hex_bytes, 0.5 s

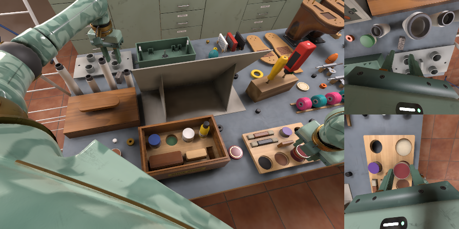R 428 512 190, 24 96 12, 43 0 -90, 43. L -245 456 568, -1 100 -1, -98 -1 18, 37. Base. Head 32 57. Camera 574, 0 84 54, 100 0 0

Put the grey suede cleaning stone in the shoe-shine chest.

800800800800800800A967F58009ED800800800A90800800800800800
